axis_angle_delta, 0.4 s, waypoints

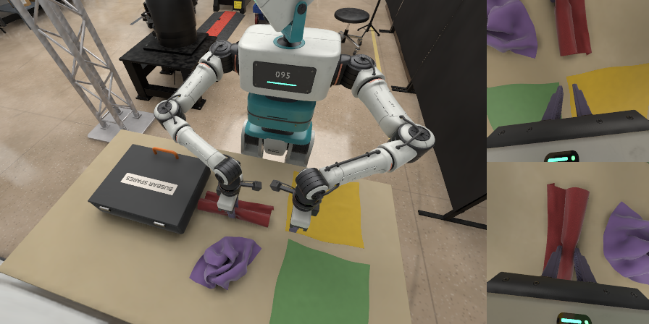R 493 -89 21, -1 0 -100, 100 -1 -1, 30. L 513 132 71, 0 0 -100, -100 2 0, 25. Base. Camera 822 54 780, -58 -17 -79, -26 97 -2

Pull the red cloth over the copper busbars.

right position: 0.0 -0.1 -0.2; rotation: 0.03 -0.99 -0.14 0.7; gripper: 4.9
left position: 0.0 -0.1 0.0; rotation: -0.13 -0.99 0.01 0.5; gripper: 2.5
base: 0.0 0.0 0.0
